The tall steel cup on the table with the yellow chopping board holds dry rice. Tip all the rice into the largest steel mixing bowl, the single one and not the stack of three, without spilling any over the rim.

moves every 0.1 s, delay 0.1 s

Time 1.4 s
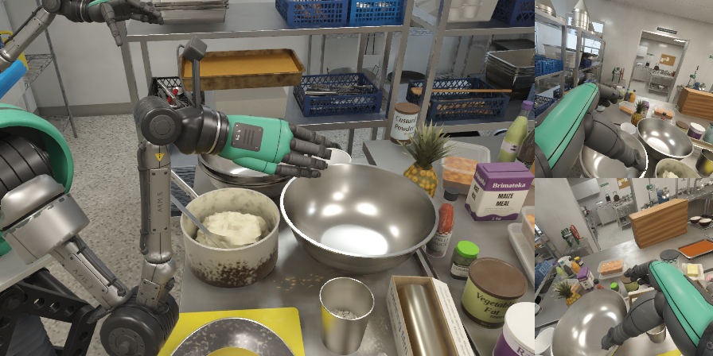C533 R511576401540558571590491458096t515488623i521606624m504606625r487607622l472604602e453633360 L424563521566550444425540447096t515512623i521394624m504394625r487393622l472396602e308600518

hold
Rt500499499i500502499
Rt500492497i500509496m500505498r500503499
Rt499485492i500515491m500514492r500509495l499505497
Rt501480487i500521485m500516489r500515490l499511492
Rt501484488i500515488m500515488r500517488l498517485
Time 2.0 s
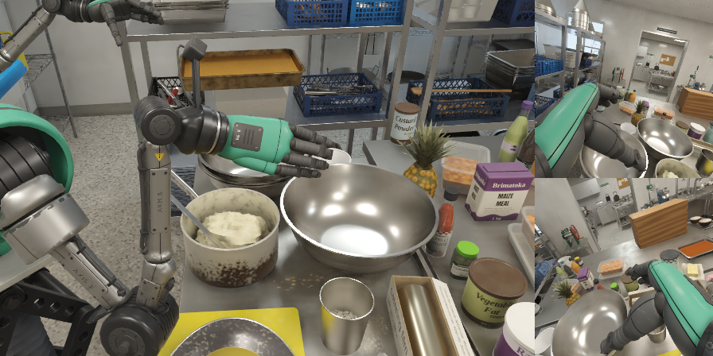C533 R511576401540558571590491458096t515477618i521616619m504616620r487613619l471607600e453633360 L424563521566550444425540447096t515512623i521394624m504394625r487393622l472396602e308600518

Rt500491492i500510491r500511491l499513488
Rm500508494r500508494
Rt499498497r500505495l499504495
Rt500501500i500499501m500501500r500502499l500501498
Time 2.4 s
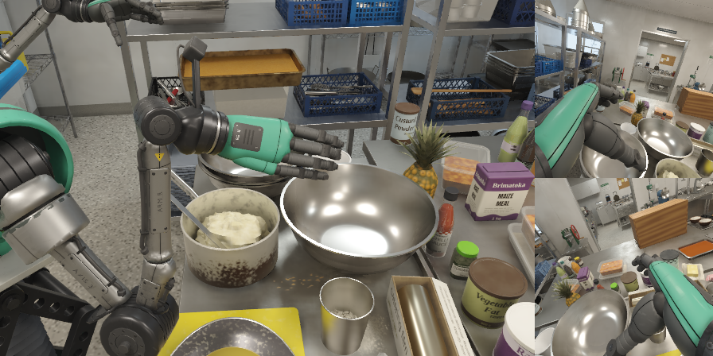C533 R511576401540558571590491458096t515465608i521629608m504629610r487628607l470622587e453633360 L424563521566550444425540447096t515512623i521394624m504394625r487393622l472396602e308600518

R503503498t500506505i500495504m500494504r500495504l501497503
R507507496501502500500t500505505m500494505r500495504
R513516493503504499500t500504504i500495504m500495504r500495504
R519526489504505499500i500499500m500499500
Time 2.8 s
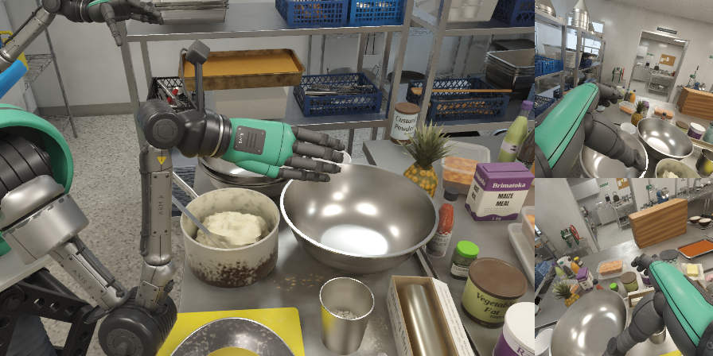C533 R514579400541557571589491456096t515469612i521625611m504625613r487625609l472617592e449636361 L424563521566550444425540447096t515512623i521394624m504394625r487393622l472396602e308600518

R522535485504506499500t500508504i500496502m500498500
R522540484505507498500t500501500i500501500m501500500
R518543484505508498500t500504502i500497502m500498502e455522510
R514545485505508498500t500509505i500494503m500496502e454517506
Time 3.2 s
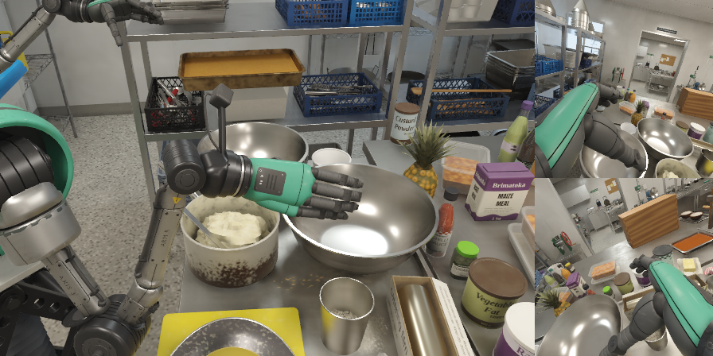C533 R523594394549551571585492447096t515473614i521623613m504623614r487623611l472617592e432646365 L424563521566550444425540447096t515512623i521394624m504394625r487393622l472396602e308600518

R510547486505508498500t500498499i500499500m499500500e451511493
R507548486505508498500t500503502i500498502m500499501e450504481
R502548486506508498500t500493496i500504499m500502500e450498477
R498548485507509498500e453495481
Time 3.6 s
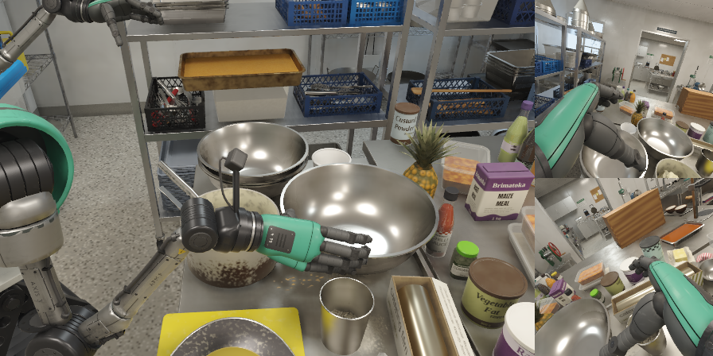C533 R527615388558544568578494437096t515476616i521619615m504621615r487623611l472617592e411648359 L424563521566550444425540447096t515512623i521394624m504394625r487393622l472396602e308600518

R495547486506509498500e457494489
R493544487506509498500e463497503
R493534490505508498500e472498507
R494524493504506499500e482497502
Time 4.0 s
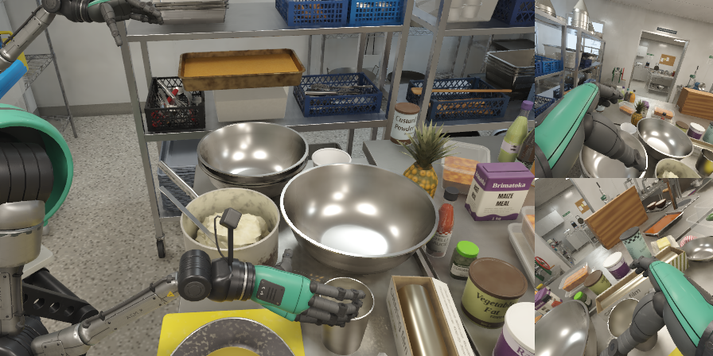C533 R525634381568537563569499427096t515471613i521622614m504623615r487623611l472617592e395647357 L424563521566550444425540447096t515512623i521394624m504394625r487393622l472396602e308601518

R497512496e491497499
R499505498501501500500e497499499
hold
hold
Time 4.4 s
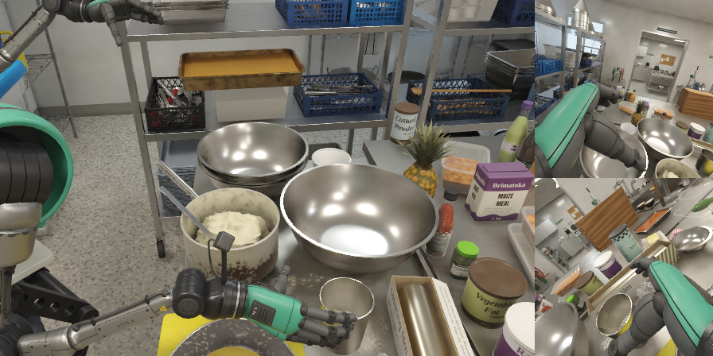C533 R524639380571534562566500425096t515471613i521622614m504623615r487623611l472617592e393646357 L424563521566550444425540447096t515512623i521394624m504394625r487393622l472396602e308601518

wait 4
R500499500
hold
hold
R501500500i500498501m500499501r500499500l500499501
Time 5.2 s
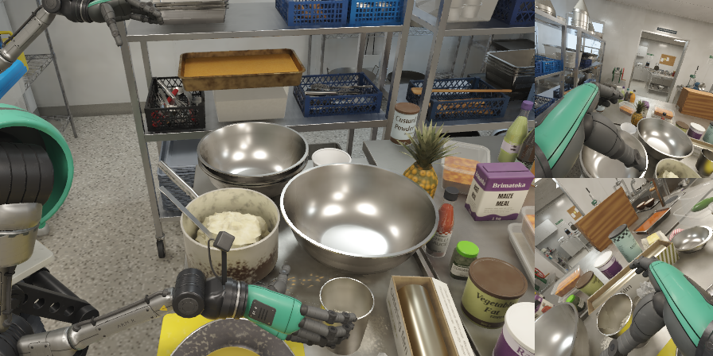C533 R524639380571534562566500425096t515471613i521622614m504623615r487623611l471618592e393646357 L424563521566550444425540447096t515512623i521394624m504394625r487393622l472396602e308600518

R503504501t500505503i500494504m500495504r500495504l500496504
R506509504e505500498
R512516507i500495503m500495503r500496503e510501498
R517523509r500497502e513504505
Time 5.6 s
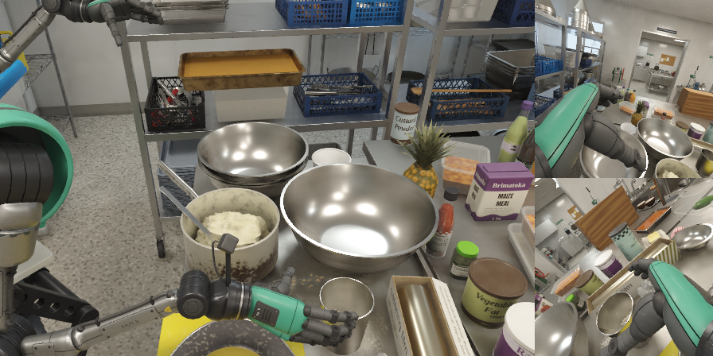C533 R527643381571534562566500425096t515476616i521616618m504618619r487618615l471614595e395646357 L424563521566550444425540447096t515512623i521394624m504394625r487393622l472396602e308600518

R520527511t500501501i500499501
R520528512t500501501
R518525513t500506502i500496502m500497501
R516521512t500501500i500499500m500499500
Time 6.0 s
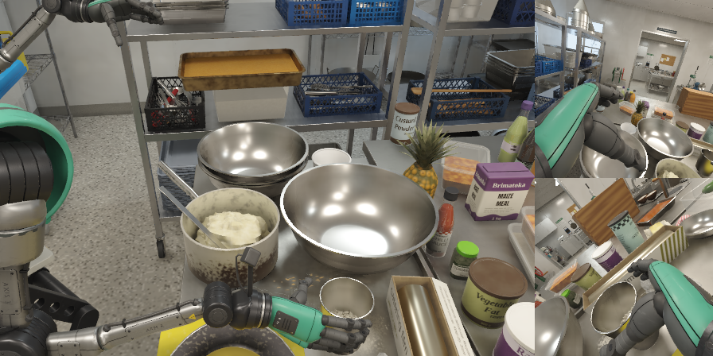C533 R535654387571534562566500425096t515479618i521615619m504616620r487616616l471614595e402649363 L424563521566550444425540447096t515512623i521394624m504394625r487393622l472396602e308600518

R513517510i500501500
R510514509m500501500
R507510506t500499500m500501500
R504506504t501499500
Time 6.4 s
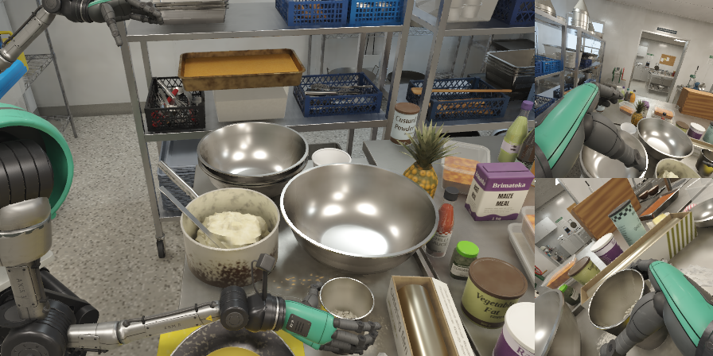C533 R540661391571534562566500425096t515478617i521616619m504616620r487616616l471614595e406651368 L424563521566550444425540447096t515512623i521394624m504394625r487393622l472396602e308600518

R502503502t500499500
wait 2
R500499499
Rt500503502i500495503m500497502r500497502l500497502
Rt500509505i500489506m500492505r500491505l500492506
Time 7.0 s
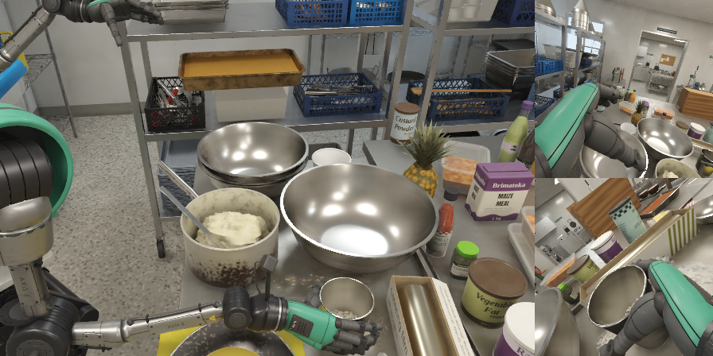C533 R541662391571534562566500425096t515478618i521615619m504616620r487616616l471614596e407651369 L424563521566550444425540447096t515512623i521394624m504394625r487393622l472396602e308600518

Rt500512506i500486506m500488505r500488505l500490507
Rt500508503i500489503m500488503r500488503l501490506
Rt501499499i501500500m500489501r500490501l501490505
Ri500505498m500489500r500488500
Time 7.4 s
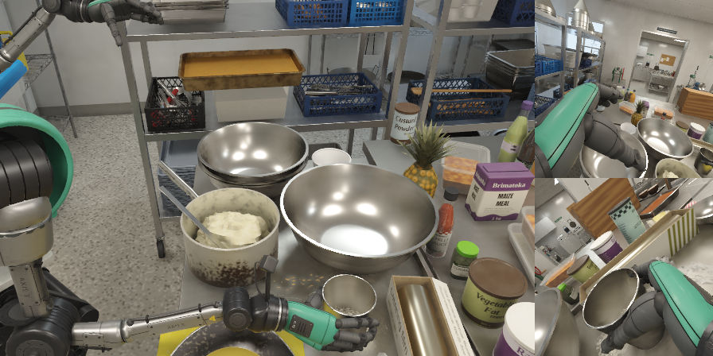C533 R541662391571534562566500425096t514486622i521601626m504602625r488602621l472601604e407651369 L424563521566550444425540447096t515512623i521394624m504394625r487393622l472396602e308600518

Rt500497499i500506498r500493500l500497502
Rt500513504i500494502m500499501r500499500
Rt500527505i500486503m500498500
Rt501536504i500481503m500493500r500501500
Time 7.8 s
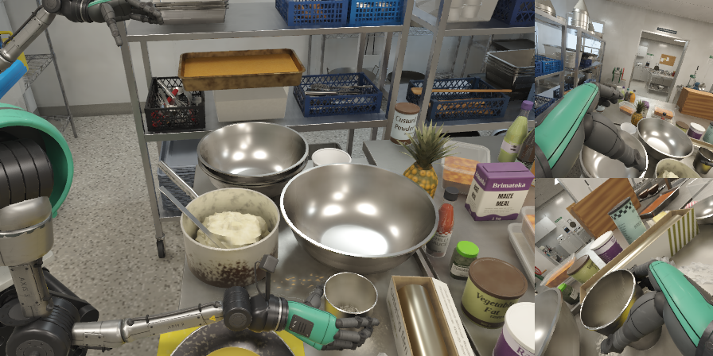C533 R541662391571534562566500425093t515490623i521600626m504596626r488595621l472597606e407651369 L424563521566550444425540447096t515512623i521394624m504394625r487393622l472396602e308600518

R500499500t501530503m500491500l500499501
R500494500t501533503i499478500m500484499r500495500l500496502
R500487500r500494500l500495502
R500472500m501483499
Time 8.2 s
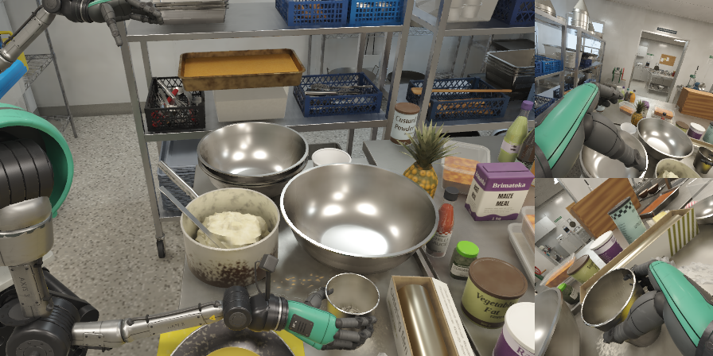C533 R541660391571534562566500425087t514495625i520597626m504597625r488593621l472594607e407651369 L424563521566550444425540447096t515512623i521394624m504394625r487393622l472396602e308600518

R499458500t502534502i500480501r500495500e506498489
R499449500e511497484
R499446500e517493474
R499445500e521490471
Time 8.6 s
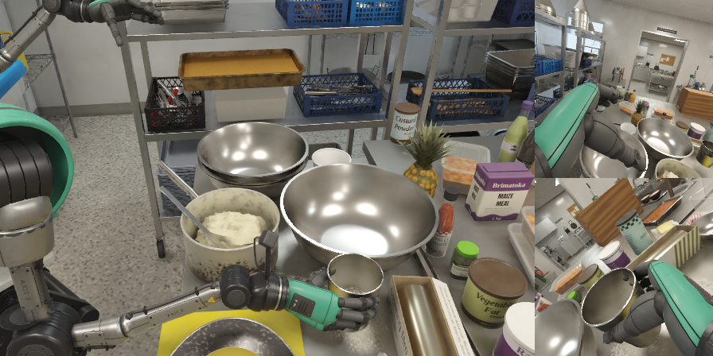C533 R541642391571534562566500425087t515495625i520597625m504596625r487592621l472592608e412649362 L424563521566550444425540447096t515512623i521394624m504394625r487393622l472396602e308600518

R499448500e522491479
R500460500e519494489
R500472501
R500485500
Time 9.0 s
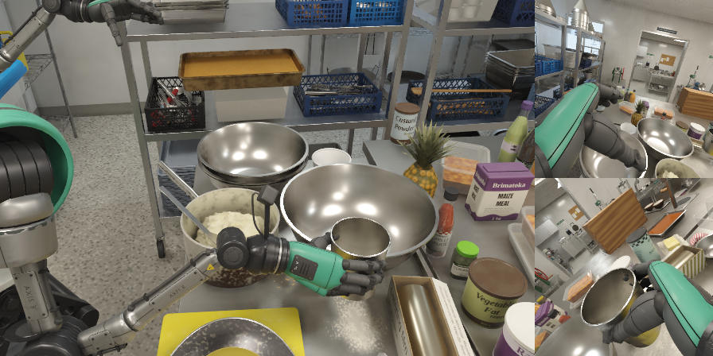C533 R541623391571535562566500425087t515495625i521597625m504596625r487592621l472592608e420646356 L424563521566550444425540447096t515512623i521394624m504394625r487393622l472396602e308600518

Rt500533502
hold
hold
R499499500
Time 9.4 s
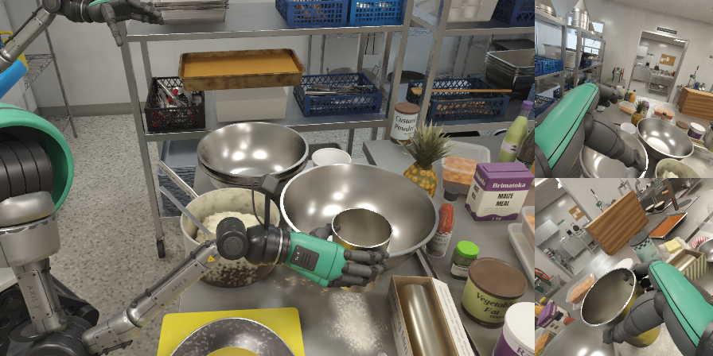C533 R541621391571534562566500425087t515494625i521597625m504596625r487592621l472592608e420646356 L424563521566550444425540447096t515512623i521394624m504394625r487393622l472396602e308600518

hold
R500499501
R502499504499499500500
R505498508497497499500
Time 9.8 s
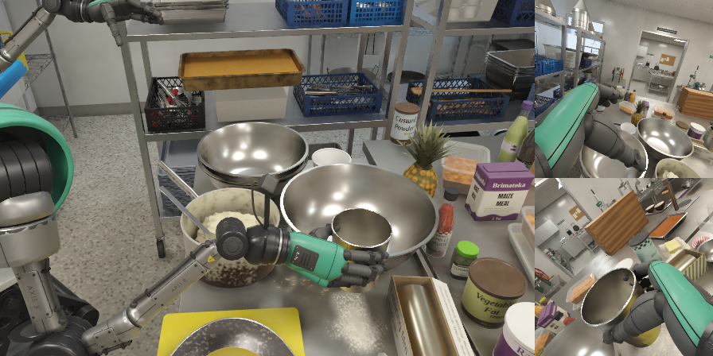C533 R541621391571534562566500425087t515494625i521597625m504596625r487592621l472592608e421646356 L424563521566550444425540447096t515512623i521394624m504394625r487393622l472396602e308600518

R510497515495494498500
R515497522492492498500
R519496529490490497500e529488491
R522495534488488497500t500532502i500480501r500495501
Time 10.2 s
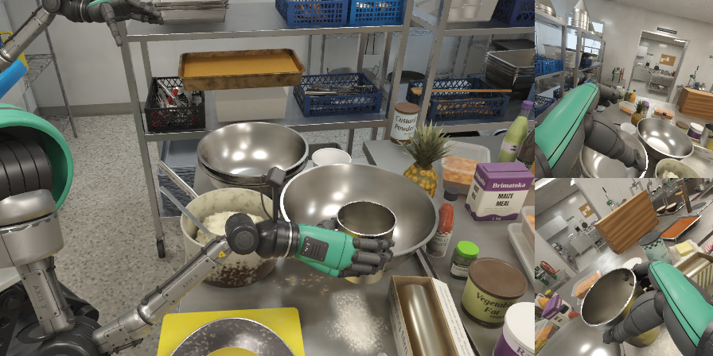C533 R546620399565539565573491432087t515494625i521597625m504596625r487592621l472592608e430643353 L424563521566550444425540447096t515512623i521394624m504394625r487393622l472396602e308600518

R523494535487487497500
R523494536487487496500
R523494536487487496500t499532502m500484499r500497500e537476497
R523494537487487496500e539473498
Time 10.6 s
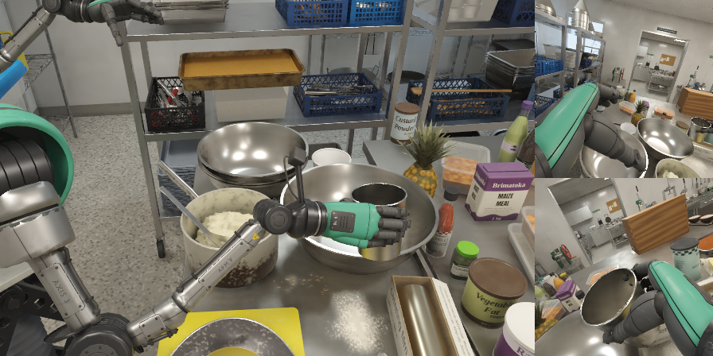C533 R556619415555549568583476451087t515494625i521597625m504596625r487591622l472592608e446634351 L424563521566550444425540447096t515512623i521394624m504394625r487393622l472396602e308600518

R523494537488487496500e538470501
R522495536487488497500e537468505
R520494532487489496500e533468506
R517497528486489495500e527471507
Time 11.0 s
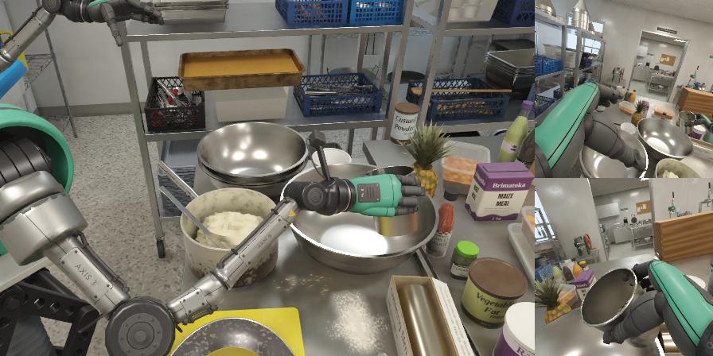C533 R566618431544559567589464473087t515494625i520597625m503596625r487591622l472592608e462621353 L424563521566550444425540447096t515512623i521394624m504394625r487393622l472396602e308600518

R512500521485491495500e520476506
R507501514485493494500
R502504508485494493500
R499505505484494492500
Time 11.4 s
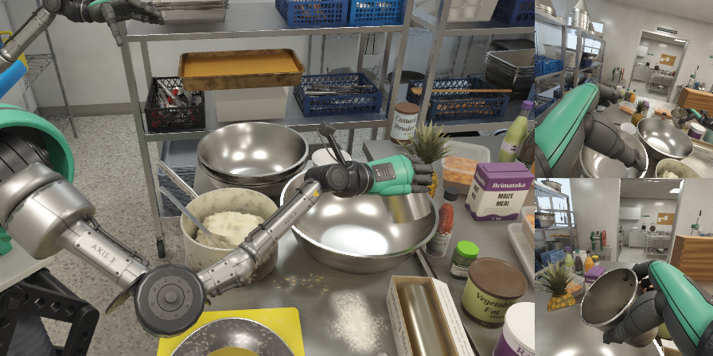C533 R571619439541570558588453494087t515494625i520597625m504596625r487591622l472592608e468613355 L424563521566550444425540447096t515512623i521394624m504394625r487393622l472396602e308600518

R498507504484495492500
R499506505484495492500
R499507505484495493500
R498506505484495492500
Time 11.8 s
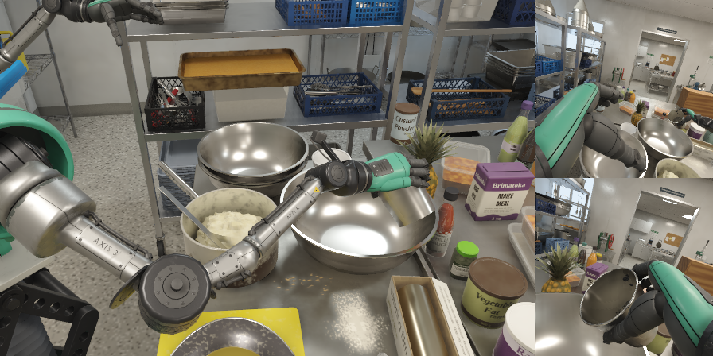C533 R571623440546577544582444513087t515494625i521597625m504596625r487591622l472592608e470609355 L424563521566550444425540447096t515512623i521394624m504394625r487393622l472396602e308600518

R497507505484495492500t499531502i500479501r501497500
R497506506484494493500
R497505506483494493500
R497504507484495493500
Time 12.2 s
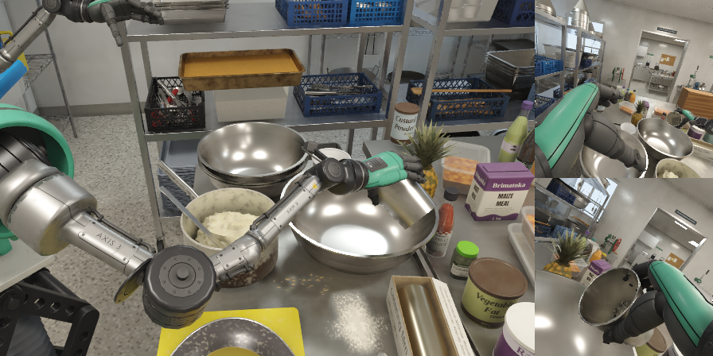C533 R570626442551581528574442534086t515495625i521597625m504595625r488589622l472592608e472607356 L424563521566550444425540447096t515512623i521394624m504394625r487393622l472396602e308600518

R496504508485495493500
R495504508485495493500t498530502m501488499r500498500
R495502507485495494500m501489500r499500500
R495501507486495494500
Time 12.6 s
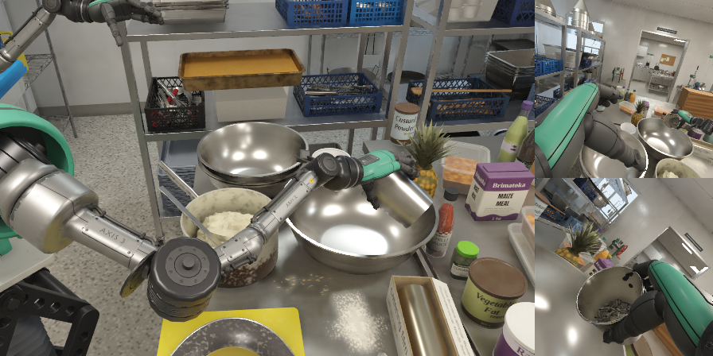C533 R569629445558580513565445553084t514495625i522597625m504591625r488587622l472592608e473606359 L424563521566550444425540447096t515512623i521394624m504394625r487393622l472396602e308600518

R496500506486495494500i499478501m501492500r500502500
R495500507486495495500
R495500507487495495500
R495500507487495495500t501529502r500497500
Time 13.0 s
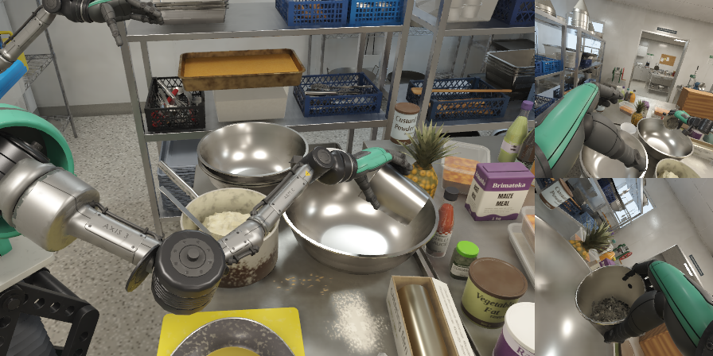C533 R567629448564577501556453568083t513496625i522597625m504591626r488589622l472592608e474605361 L424563521566550444425540447096t515512623i521394624m504394625r487393622l472396602e308600518

R495500506487495495500
R495500506487494495500
R495500506487494495500t501528502r500503500
R495500505487495494500
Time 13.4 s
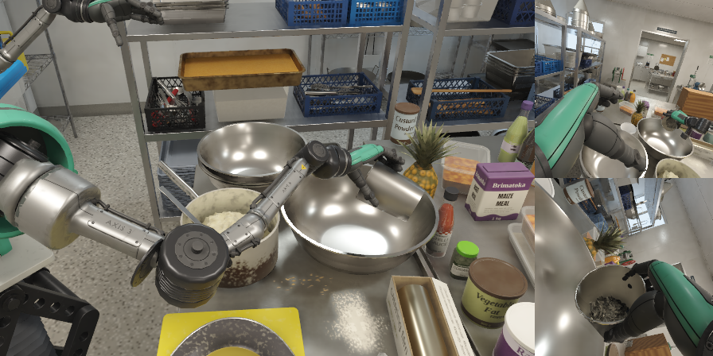C533 R566629450569572492547464581082t514496625i522597625m504590626r488586622l472592608e475604363 L424563521566550444425540447096t515512623i521394624m504394625r487393622l472396602e308600518

R494501505487495494500
R493500504487494495500t501528502i498477501m500494499r500498500
R494500504487494495500r500496500
R494501504487495495500t502526497i499488499m500494499r500496500l500498501
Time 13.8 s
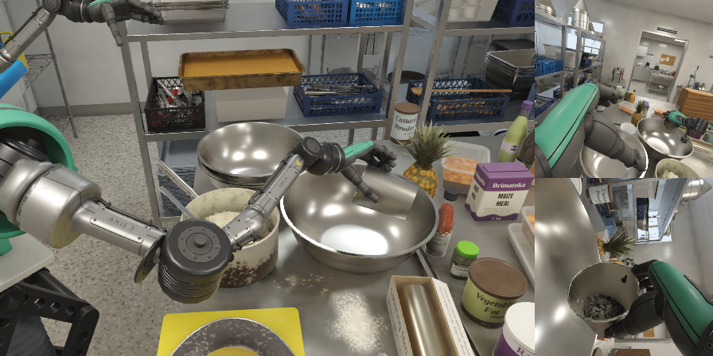C533 R564629452576563485537477590051t515516627i521579627m505584625r488588622l472592608e476603364 L424563521566550444425540447096t515512623i521394624m504394625r487393622l472396602e308600518

R494503504487495496500t500485497i501512499m499505500r500502500l500499500
R495503503487495496500
R497502502492496497500
Rm500502500
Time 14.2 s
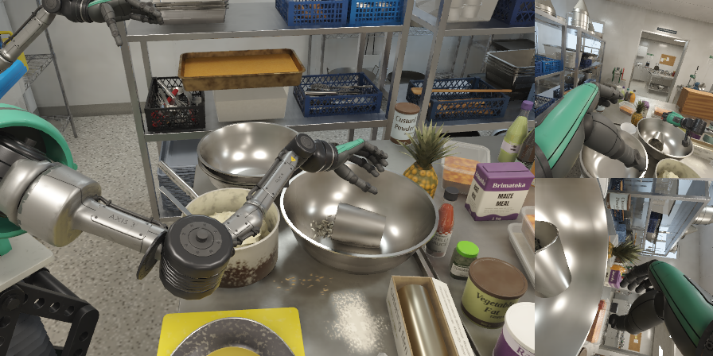C533 R562630453581555480529493595063t515509625i521586626m504588625r488588622l473588610e476603365 L424563521566550444425540447096t515512623i521394624m504394625r487393622l472396602e308601518

hold
R500499500500500500500
hold
R500500500
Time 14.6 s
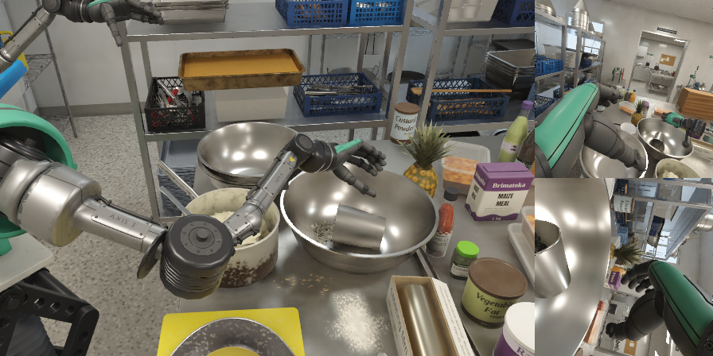C533 R562630453582554480528493596068t515505624i521588626m504589625r488589622l473587610e476603365 L424563521566550444425540447096t515512623i521394624m504394625r487393622l472396602e308601518

hold
hold
hold
hold
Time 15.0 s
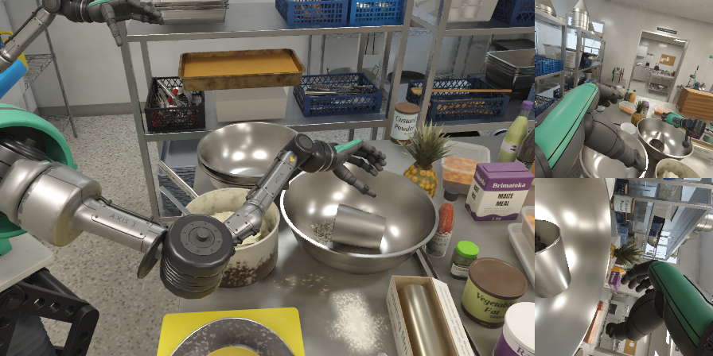C533 R562630453582554480528493596068t515505624i521588626m504589625r488589622l473587610e476603365 L424563521566550444425540447096t515512623i521394624m504394625r487393622l472396602e308601518

hold
hold
hold
hold
